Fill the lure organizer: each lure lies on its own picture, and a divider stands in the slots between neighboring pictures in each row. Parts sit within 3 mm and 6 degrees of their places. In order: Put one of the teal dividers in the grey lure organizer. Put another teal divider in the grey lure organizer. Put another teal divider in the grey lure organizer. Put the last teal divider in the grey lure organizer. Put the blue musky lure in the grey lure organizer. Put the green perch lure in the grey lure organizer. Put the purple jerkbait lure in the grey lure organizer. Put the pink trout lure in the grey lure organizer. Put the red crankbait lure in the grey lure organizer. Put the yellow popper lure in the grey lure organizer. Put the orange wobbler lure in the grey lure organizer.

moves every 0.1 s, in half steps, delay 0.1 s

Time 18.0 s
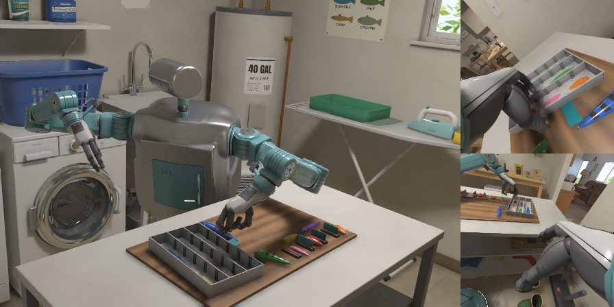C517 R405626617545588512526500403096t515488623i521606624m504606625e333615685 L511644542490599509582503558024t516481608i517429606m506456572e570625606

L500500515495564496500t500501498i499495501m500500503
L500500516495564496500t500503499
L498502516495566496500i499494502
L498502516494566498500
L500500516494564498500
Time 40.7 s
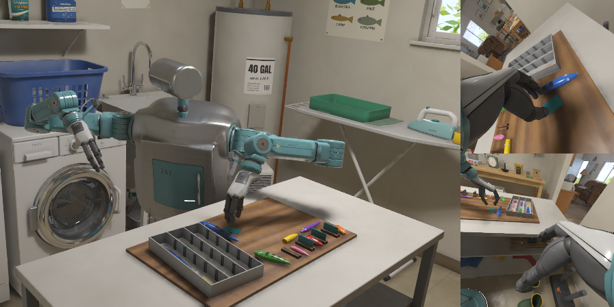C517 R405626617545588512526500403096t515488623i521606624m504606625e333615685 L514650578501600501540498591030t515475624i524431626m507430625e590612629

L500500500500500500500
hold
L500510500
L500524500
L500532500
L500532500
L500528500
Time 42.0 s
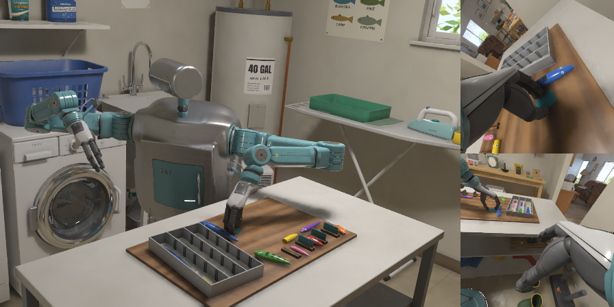C517 R405626617545588512526500403096t515488623i521606624m504606625e333615685 L514658578501600501540499591030t515475624i524431625m507430625e591614630

hold
L502502501500500500500i500499500
hold
hold
L500502500
hold
L500504500t500501500
hold
L500504500500500500500
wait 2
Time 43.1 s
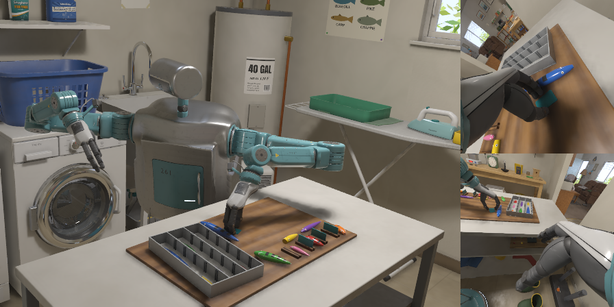C517 R405626617545588512526500403096t515488623i521606624m504606625e333615685 L514658578500600500540500592028t515474624i524431625m507432625e591614630

hold
L500502500t500497500i500501500m500502500
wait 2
L501502502500510500500t500497500i500502500m500501500
L502502507500530500500i500502500m500501500
L504502509500544500500t500497500i500502500
L506502510500548500500i500502500m500502500
L501502511500550500500t500501500i500501500m500501500
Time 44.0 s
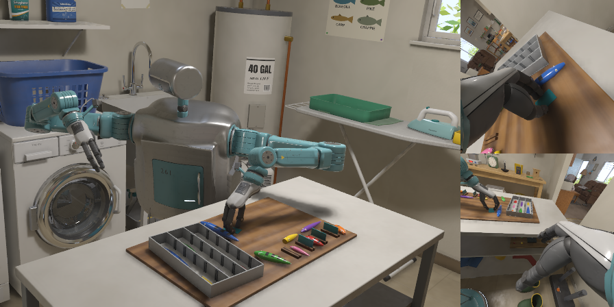C517 R405626617545588512526500403096t515488623i521606624m504606625e333615685 L515658579500600500563500578022t516470624i524433625m507434625e593616634

L495502511500550500500
L493502511500550500500m500499500
L491502512500550500500
L491502512500550500500t500501500
L489502511500550500500
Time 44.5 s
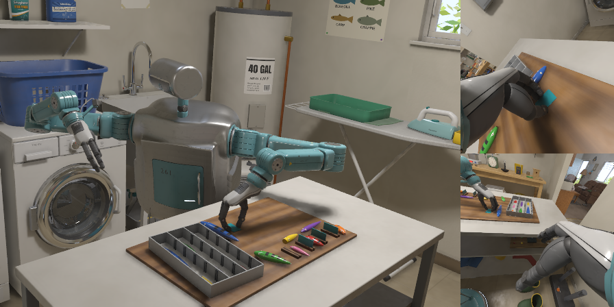C517 R405626617545588512526500403096t515488623i521606624m504606625e333615685 L513658582500600500592500539023t515472624i524434625m507433625e593616633

L489502509500550500500
L489502509500548500500e488488474
L489502511500550500500
L491502512500550500500
L488502513502550501500
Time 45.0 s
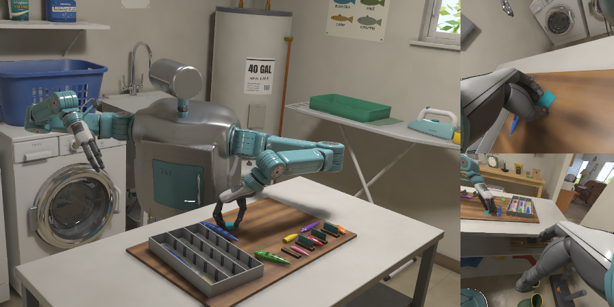C517 R405626617545588512526500403096t515488623i521606624m504606625e333615685 L510658585500600499600500499024t515473624i524434625m507433625e589614627

L486502515502550501500t500499500
L481502516500548500500
L479502515500548500500
L479502517500550500500
L479502517500550500500e470488465
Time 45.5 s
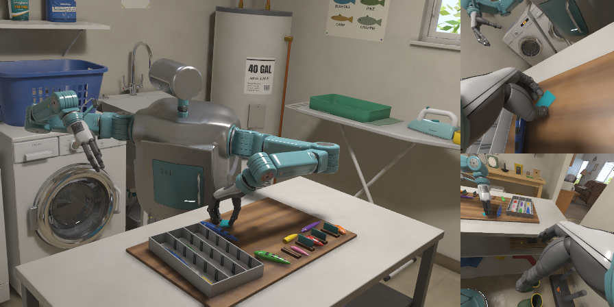C517 R405626617545588512526500403096t515488623i521606624m504606625e333615685 L506658589500600500590500457024t515473624i524434625m507433625e582612618

L481502518500548500500e464484463
L481502518500546500500
L484502514500536500500
hold
hold
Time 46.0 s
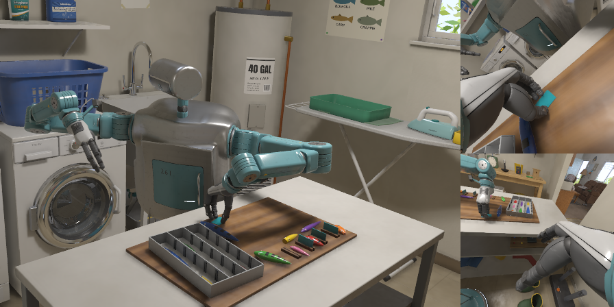C517 R405626617545588512526500403096t515488623i521606624m504606625e333615685 L502658593500600500571500429024t515473624i524434625m507433625e575610611

hold
L497502503500506500500
L492502508500510500500i500499500
L489502511500512500500
L489502511500512500500
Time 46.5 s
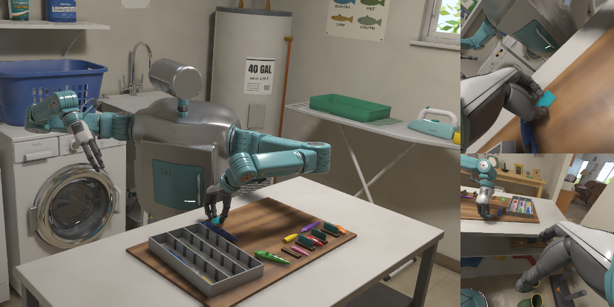C517 R405626617545588512526500403096t515488623i521606624m504606625e333615685 L501658594500600500567500425024t515473624i524434625m507433625e574610610

L489502509500514500500
L489502509500514500500
L489502509502512501500
L491502512502512501500i500500501m500501500
L491502512500512500500t500498500i500501500
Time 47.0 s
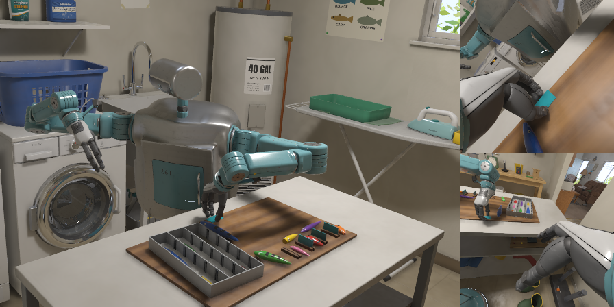C517 R405626617545588512526500403096t515488623i521606624m504606625e333615685 L498658597500600500556500417024t515473624i524433626m507434625e571610607

L489502509500512500500t500501500i500499500m500499500
L492502506i500499500m500499500
Li500499500
hold
L500500500
hold
L498502501
hold
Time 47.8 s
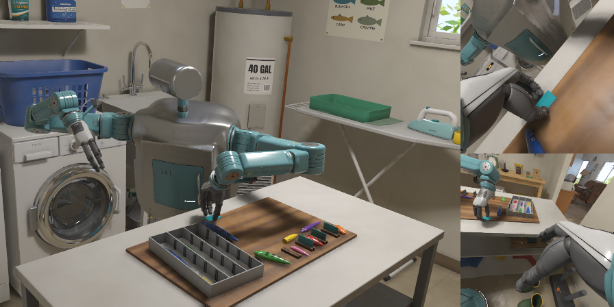C517 R405626617545588512526500403096t515488623i521606624m504606625e333615685 L497658598500600500553500415026t515474624i524433625m507433625e569609606

hold
L500496500t499499501
L500488500498498499500t499498501
L502484501491488494500t500499500
L504484501481476486500
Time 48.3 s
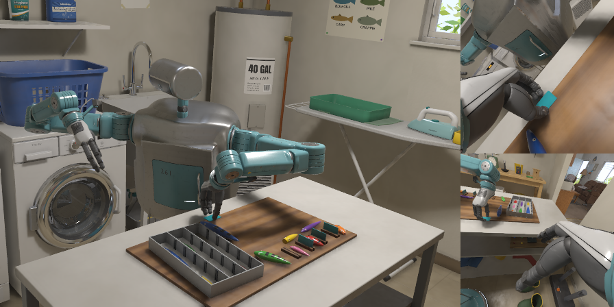C517 R405626617545588512526500403096t515488623i521606624m504606625e333615685 L496656598501600499554498416026t515473625i524433625m507433625e570608606

L506484502476470483500
L506486502478472482500
L502492501487480488500
hold
hold
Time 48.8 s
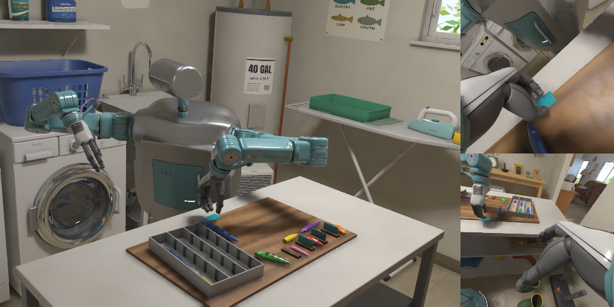C517 R405626617545588512526500403096t515488623i521606624m504606625e333615685 L498653598516597484569478431025t515473624i524433625m507433625e571604609

L502510499500500500500
L502520499
L501520498
L500514500
L500512500
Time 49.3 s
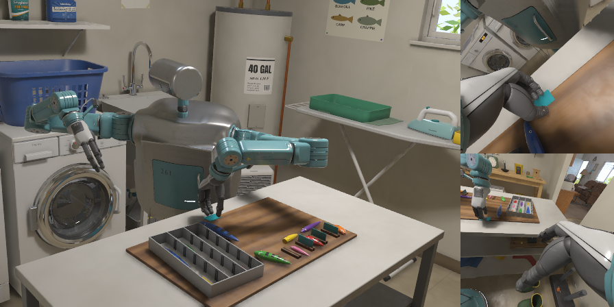C517 R405626617545588512526500403096t515488623i521606624m504606625e333615685 L498657598516597484569478431025t515473624i524433625m507433625e572606608

L500510500
L500510500
L500508500e496496499
L500506500
hold
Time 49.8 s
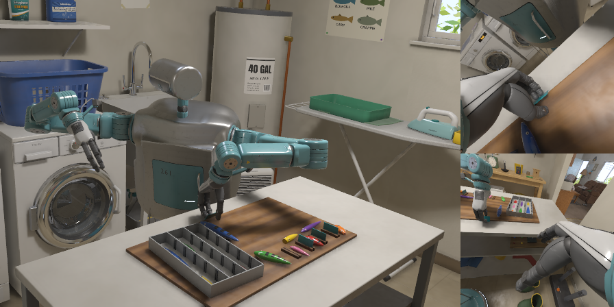C517 R405626617545588512526500403096t515488623i521606624m504606625e333615684 L498659598516597484569478431025t515473624i524433625m507433625e572606608

hold
hold
hold
Lt500495500i500505500m500505500
hold
